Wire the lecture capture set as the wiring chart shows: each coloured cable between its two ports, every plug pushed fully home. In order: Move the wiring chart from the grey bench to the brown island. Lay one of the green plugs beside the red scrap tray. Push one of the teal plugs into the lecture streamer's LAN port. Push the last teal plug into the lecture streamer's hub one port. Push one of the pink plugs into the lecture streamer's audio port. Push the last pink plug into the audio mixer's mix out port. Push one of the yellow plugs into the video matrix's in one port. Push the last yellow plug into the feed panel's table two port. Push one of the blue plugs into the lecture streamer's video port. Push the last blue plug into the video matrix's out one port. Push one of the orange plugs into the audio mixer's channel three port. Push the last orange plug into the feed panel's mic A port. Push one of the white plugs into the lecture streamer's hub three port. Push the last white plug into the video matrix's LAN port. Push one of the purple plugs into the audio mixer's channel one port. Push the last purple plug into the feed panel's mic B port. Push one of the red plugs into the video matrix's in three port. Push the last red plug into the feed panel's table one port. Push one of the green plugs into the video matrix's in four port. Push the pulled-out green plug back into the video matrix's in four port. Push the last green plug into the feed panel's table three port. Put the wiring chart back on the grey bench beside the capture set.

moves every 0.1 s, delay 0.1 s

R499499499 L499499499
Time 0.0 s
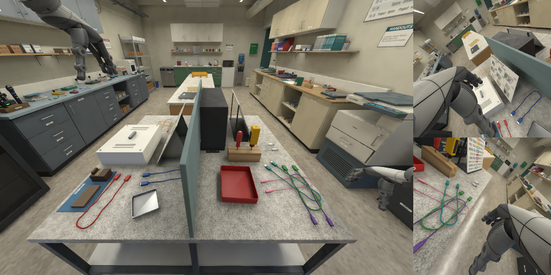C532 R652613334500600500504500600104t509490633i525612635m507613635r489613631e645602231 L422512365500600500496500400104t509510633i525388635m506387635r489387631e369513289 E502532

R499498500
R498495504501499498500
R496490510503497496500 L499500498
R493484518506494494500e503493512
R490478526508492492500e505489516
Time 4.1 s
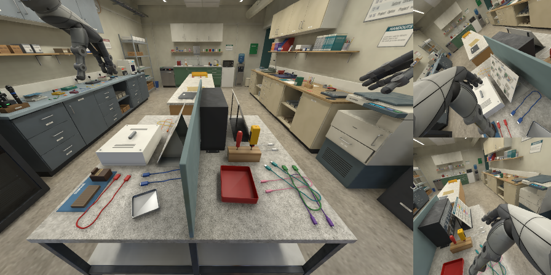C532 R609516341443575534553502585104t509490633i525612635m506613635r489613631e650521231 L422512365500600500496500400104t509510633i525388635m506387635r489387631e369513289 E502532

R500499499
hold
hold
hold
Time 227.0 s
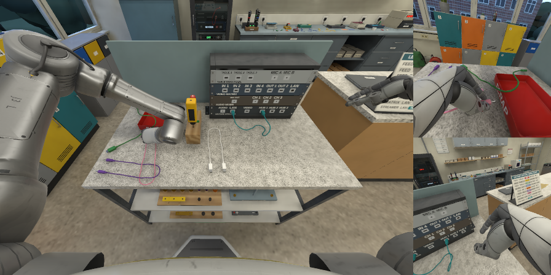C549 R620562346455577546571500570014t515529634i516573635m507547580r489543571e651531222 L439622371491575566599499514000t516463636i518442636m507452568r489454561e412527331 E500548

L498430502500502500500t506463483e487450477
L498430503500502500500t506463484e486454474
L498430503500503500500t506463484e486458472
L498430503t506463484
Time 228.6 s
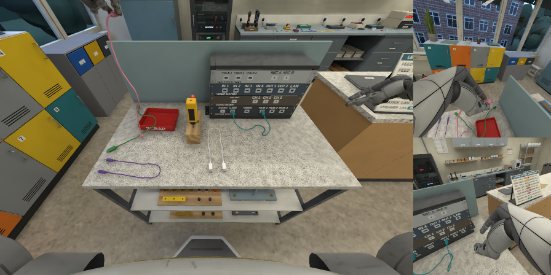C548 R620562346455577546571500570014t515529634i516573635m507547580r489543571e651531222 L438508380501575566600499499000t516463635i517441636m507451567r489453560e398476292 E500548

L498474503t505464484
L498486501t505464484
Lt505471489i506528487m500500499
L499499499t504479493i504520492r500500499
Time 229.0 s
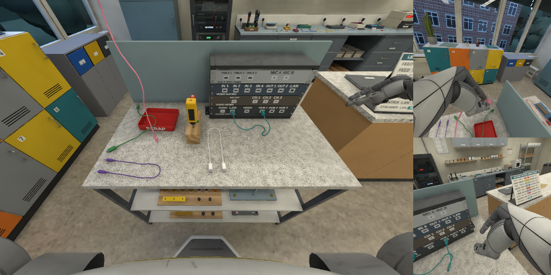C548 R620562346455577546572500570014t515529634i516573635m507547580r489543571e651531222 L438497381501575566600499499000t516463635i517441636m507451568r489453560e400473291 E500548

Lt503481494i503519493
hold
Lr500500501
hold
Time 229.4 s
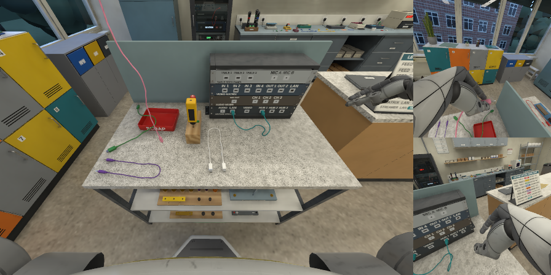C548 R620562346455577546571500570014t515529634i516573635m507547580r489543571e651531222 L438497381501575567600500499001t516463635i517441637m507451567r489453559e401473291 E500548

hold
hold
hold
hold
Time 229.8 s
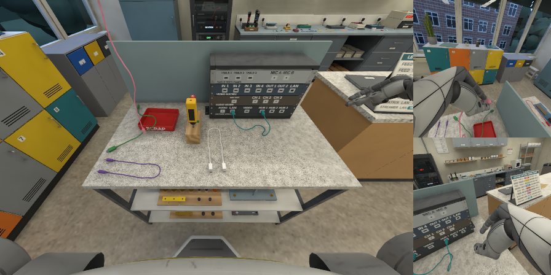C548 R620562346455577546571500570014t515529634i516573635m507547580r489543571e651531222 L438497381501574567600500499001t516463635i517441637m507451567r489453560e401473291 E500548

hold
hold
hold
hold
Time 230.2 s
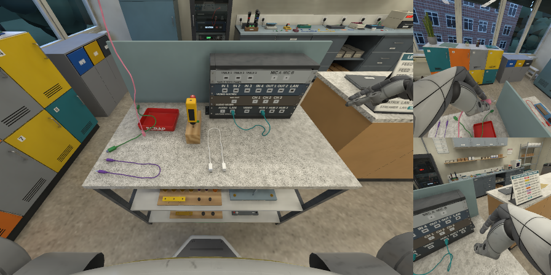C548 R620562346455577546571500570014t515529634i516573635m507547580r489543571e651531222 L438497381501574567600500499001t516463635i517441637m507451567r489453560e401473291 E500548

hold
hold
hold
hold
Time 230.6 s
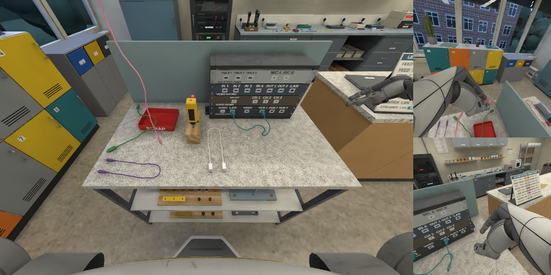C548 R620562346455577546571500570014t515529634i516573635m507547580r489543571e651531222 L438497381501574567600500499001t516463635i517441637m507451567r489453560e401473291 E500548

hold
hold
hold
hold
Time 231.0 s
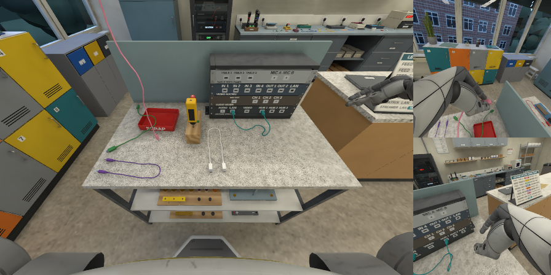C548 R620562346455577546571500570014t515529634i516573635m507547580r489543571e651531222 L438497381501574567600500499001t516463635i517441637m507451567r489453560e401473291 E500548

hold
Lt503481494i504520492m500500501
hold
hold
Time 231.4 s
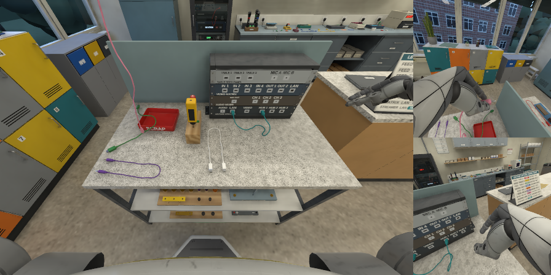C548 R620562346455577546571500570014t515529634i516573635m507547580r489543571e651531222 L438497381501574567600500499000t516463635i524442637m507451567r489453560e401473291 E500548

Lt503481494i494519492
hold
L499499497t505480494i494519491
L502499490t506481494i500520492
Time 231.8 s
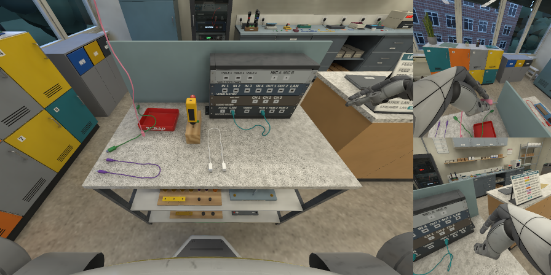C548 R620562346455577546571500570014t515529634i516573635m507547580r489543571e651531222 L438497381501574567600500499001t516463635i521442637m507451568r489453560e401473291 E500548

L505499482t506480494i501519492
L510499475t506480493e501493491
L514499471t506478493i503520492e506487486
L518499469t506475491i502524489e509486487
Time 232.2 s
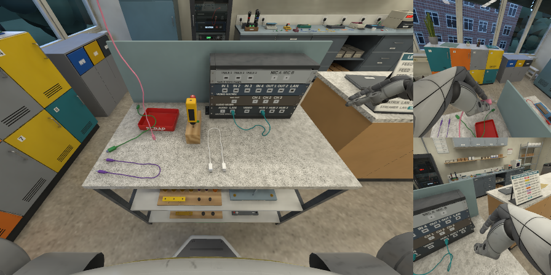C548 R620562346455577546571500570014t515529634i516573635m507547580r489543571e651531222 L441497374501574567600500499001t516463635i520442637m507451568r489453560e401470286 E500548

L521499469t507473490i502528487e510489490
L522499471t507470488i503530485e514487489
L522500474t508466486i506533483e516486489
L521499477t508464484i507535481e515488493
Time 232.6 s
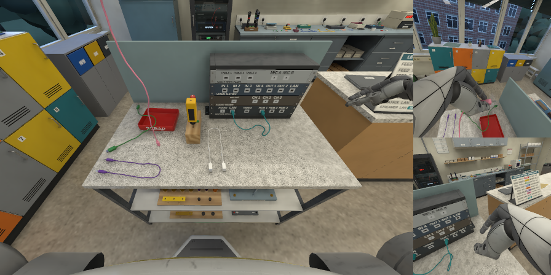C548 R620562346455577546571500570014t515529634i516573635m507547580r489543571e651531223 L449497363501574567600500499001t516463635i518442636m507451568r489453560e404466282 E500548

L519499480t508464484
L517499483t508464484
L515500486t507471489i505528487m500500499
L513500488t507479493i504520492r500500499
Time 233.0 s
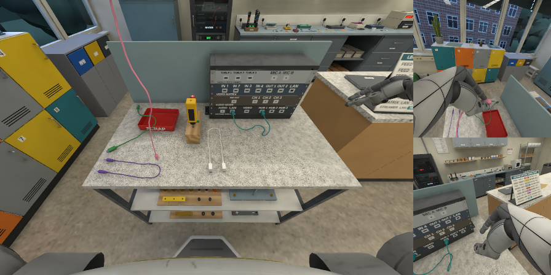C548 R620562347455577546571500570014t515529634i516573635m507547580r489543571e651531223 L458497354501574567600500499001t516463635i517442636m507451568r489453560e410462280 E500548

L510499489t506481494i503518493
L505499493t506481494
L501499496t506481494
Lt506481494r500500501
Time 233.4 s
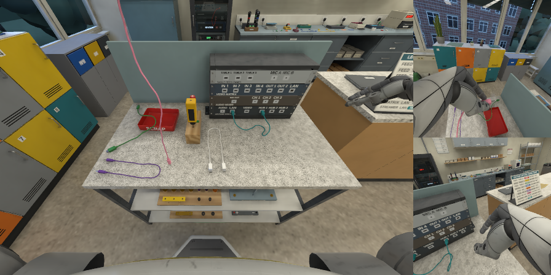C548 R620562347455577546571500570014t515529634i516573635m507547580r489543571e651531223 L462497351501574567600500499001t516463635i517441636m507451567r489453559e412461280 E500548

Lt506481494
Lt506481494i503519492
Lt506481494m500500501
Lt506481494
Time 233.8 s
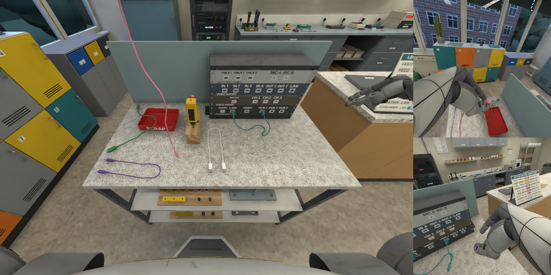C548 R620562347455577546571500570014t515529634i516573635m507547580r489543571e651531223 L462497351501574567600500499001t516463635i517441636m507451567r489453560e412461280 E500548

L498499499t506481494
L497500499t506481494
Lt506481494
Lt506481494
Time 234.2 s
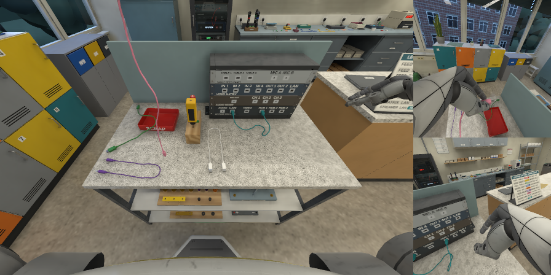C548 R620562347455577546571500570014t515529634i516573635m507547580r489543571e651531223 L462497351501574567600500499001t516463635i517441636m507451568r489453560e412461280 E500548

L499499498t506481494i504520492
Lt506481494
Lt506482494
Lt506482494i497521491
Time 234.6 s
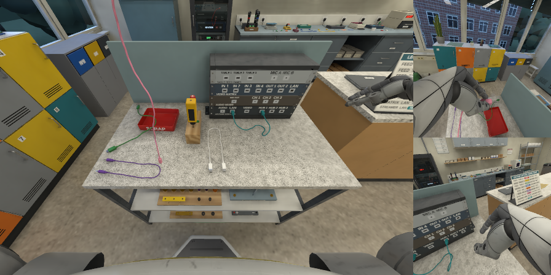C548 R620562347455577546571500570014t515529634i516573635m507547580r489543571e651531223 L462497351501574567600500499000t516463635i525442637m507451568r489453560e412461280 E500548

Lt507482494
Lt507482494
Lt508481494i504519493
Lt507480494
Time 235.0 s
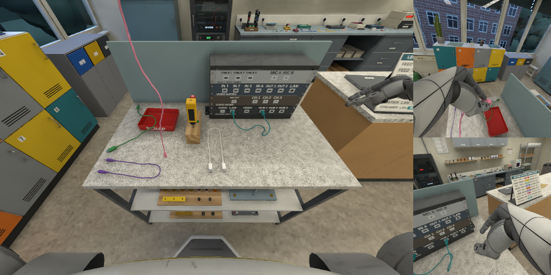C548 R620562347455577546571500570014t515529634i516573635m507547580r489543571e651531223 L462497351501574567600500499002t516464635i517442636m507451568r489453560e412461280 E500548

Lt508480494
Lt508481494i499520491
Lt507482494i497521491
Lt507481494i499520491 B500497500
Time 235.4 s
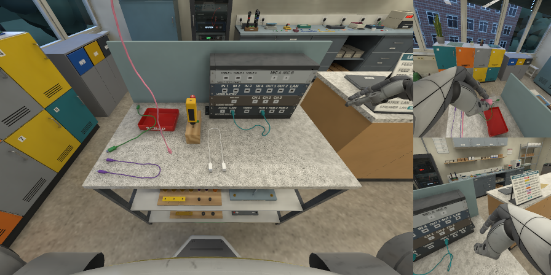C548 R620562347455577546571500570014t515529634i516573635m507547580r489543571e651531223 L462497351501574567600500499001t516463635i522441637m507451568r489453560e412461280 E500548

Lt508481494i503519492 B500490500
Lt508481494i498520491 B500481500
Lt508480494 B500472500
Lt508480494i502519493 B500464500
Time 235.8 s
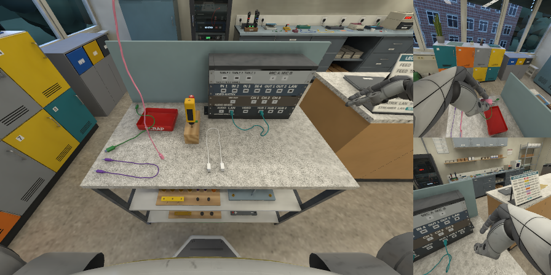C548 R620561346456577546572500570014t515529634i516573635m507547580r489543571e653531223 L462497351501574567600499499001t516464635i519442636m507451568r489453560e414461280 E500548

Lt508480494i503518493 B501457500
Lt508480494 B501451500
Lt508481494 B501445500
Lt508481494 B500440500
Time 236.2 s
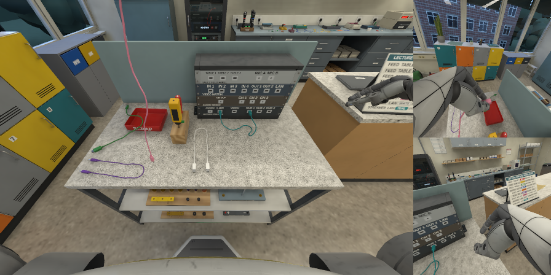C548 R620562347455577546572500570014t515529634i516573635m507547580r489543571e655531223 L462497351501574567600500499001t516463635i517441636m507451568r489453560e416461280 E500548

Lt508481494 B500437500
Lt508481494 B501435500
Lt508481494 B501434500
Lt508481494 B501434500
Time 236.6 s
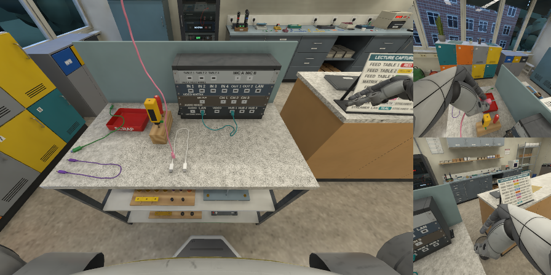C548 R620562347455577546571500570014t515529634i516573635m507547580r489543571e654531223 L462497351501574567600500499001t516463635i517441636m507451568r489453560e415461280 E500548

Lt508481494 B500436500
Lt508481494 B500439499
Lt508481494 B500442499
Lt508481494 B501447500
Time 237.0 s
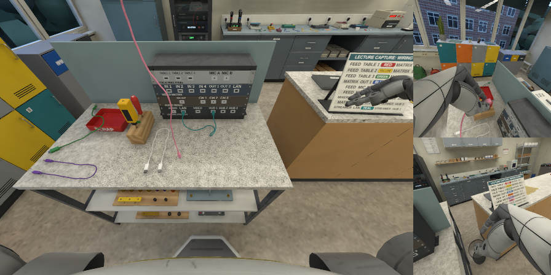C548 R620562346455577546571500570014t515529634i516573635m507547580r489543571e651531222 L462497351501575567600500499001t516463635i517441636m507451568r489453560e411461279 E500548

Lt507481494 B501454500
Lt507481494 B501460500
Lt507481494 B500468500
Lt507481494 B500476500
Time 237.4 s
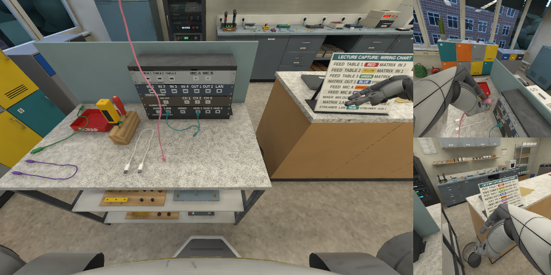C548 R619562347455577546571500570014t515529634i516573635m507547580r489543571e652531223 L461497351501574567600500499001t516463635i517441636m507451568r489453560e412461279 E500548

Lt507481494i503519492 B500485500
Lt507481494
Lt507481494
Lt507481494
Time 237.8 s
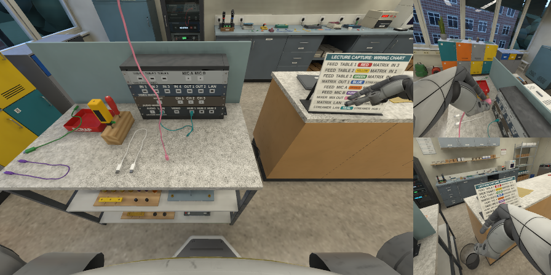C548 R619562347455577546571500570014t515529634i516573635m507547580r489543571e650531223 L461497351501574567600500499001t516463635i517441636m507451568r489453560e410461280 E500548

Lt507481494
Lt507481494
Lt507481494
Lt507481494
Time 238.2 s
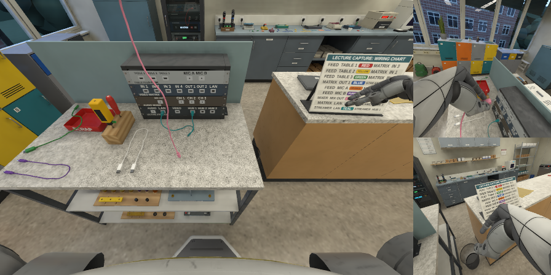C548 R620562346455577546571500570014t515529634i516573635m507547580r489543571e651531223 L462497351501574567600499499001t516463635i517441636m507451568r489453560e412461280 E500548

Lt507481494
Lt507481494
Lt507481494
Lt507481494
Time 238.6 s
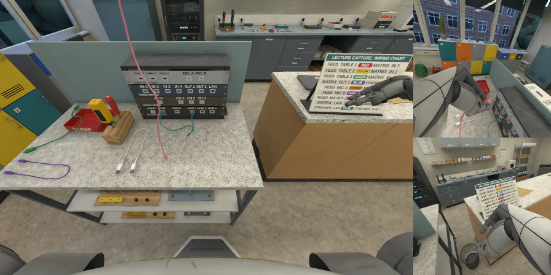C548 R620562347455577546571500570014t515529634i516573635m507547580r489543571e651531223 L462497351501574567600500499001t516463635i517441636m507451568r489453560e412461280 E500548

Lt507481494
Lt507481494
Lt507481494
Lt507481494
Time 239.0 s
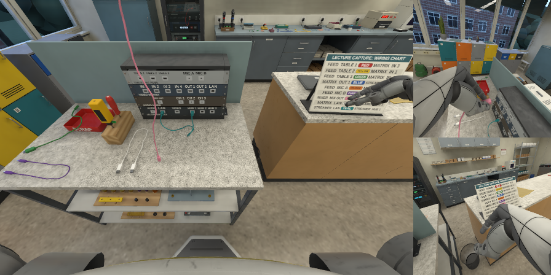C548 R620562347455577546571500570014t515529634i516573635m507547580r489543571e651531223 L462497351501574567600500499001t516463635i517441636m507451568r489453560e412461280 E500548

Lt507481494
Lt507481494
Lt507481494i504520492
Lt507481494
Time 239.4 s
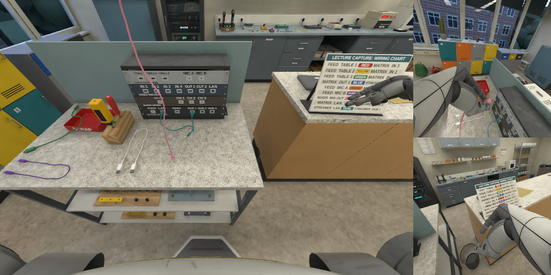C548 R620562347455577546571500570014t515529634i516573635m507547580r489543571e651531223 L462497351501574567600500499001t516463635i517441636m507451568r489453560e412461280 E500548

Lt506481494
Lt507481494i499521491
Lt507481494
Lt507481494
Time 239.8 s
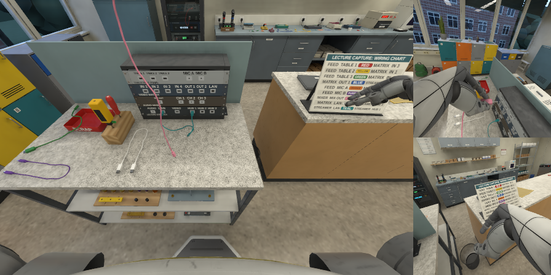C548 R620562347455577546571500570014t515529634i516573635m507547580r489543571e651531223 L462497351501574567600500499001t516463635i520441636m507451568r489453560e412461280 E500548

L504499498t507481494i502520492
L512498498500499500500t507481494
L520497498499495500500t507481494i503519492e528493505
L524497498499492500500t507481494e539489502
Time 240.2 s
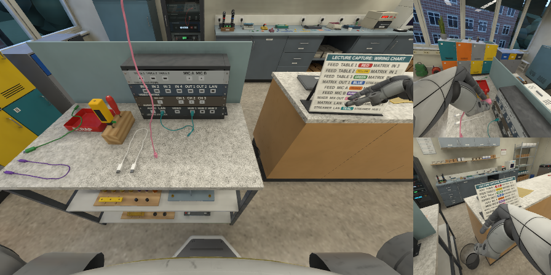C548 R620562347455577546571500570014t515529634i516573635m507547580r489543571e651531223 L466496351500575567600500500001t516463635i518441636m507451568r489453560e418459281 E500548

L526497498499490500500t507479493i503521491e543490502
L525497497499490500500t508476492i504524490e542493502
L526496497499490499500t508473490i503528487e546495501
L531495498499490499500t508470488i502532484e550497503
